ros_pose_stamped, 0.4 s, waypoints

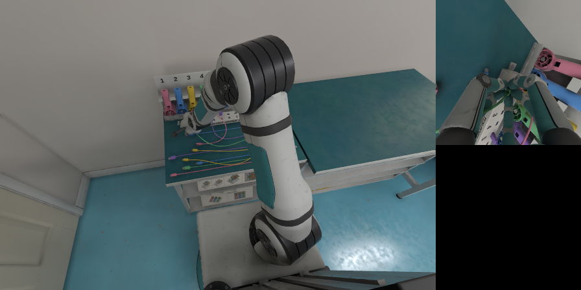R 629 217 58, 61 22 -76, 75 -47 46, 12, tips 0 -15 143, 13 -6 143, 7 10 142, -9 13 144, -12 -5 143. Base. Head -10 56. Camera 12 175 756, 55 -10 -83, -17 -99 0
pose: {position: {x: 0.6287, y: 0.2170, z: 0.0577}, orientation: {x: 0.790, y: 0.508, z: 0.335, w: 0.076}}
gripper: {position: 0.0119}
thumb: {thumb_x: 0.0000, thumb_y: -0.0145, thumb_z: 0.1431}
index: {index_x: 0.0132, index_y: -0.0055, index_z: 0.1429}
middle: {middle_x: 0.0069, middle_y: 0.0098, middle_z: 0.1423}
ring: {ring_x: -0.0088, ring_y: 0.0126, ring_z: 0.1437}
little: {little_x: -0.0119, little_y: -0.0051, little_z: 0.1425}
base: {forward: 0.0000, left: 0.0000, turn_left: 0.000}
head: {pan: -0.172, tilt: 0.973}

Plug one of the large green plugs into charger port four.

pose: {position: {x: 0.6236, y: 0.2181, z: 0.0586}, orientation: {x: 0.836, y: 0.503, z: 0.217, w: 0.032}}
gripper: {position: 0.0082}
thumb: {thumb_x: 0.0000, thumb_y: -0.0150, thumb_z: 0.1431}
index: {index_x: 0.0108, index_y: -0.0028, index_z: 0.1413}
middle: {middle_x: 0.0063, middle_y: 0.0092, middle_z: 0.1421}
ring: {ring_x: -0.0065, ring_y: 0.0092, ring_z: 0.1412}
little: {little_x: -0.0114, little_y: -0.0039, little_z: 0.1417}
base: {forward: 0.0001, left: -0.0006, turn_left: 0.000}
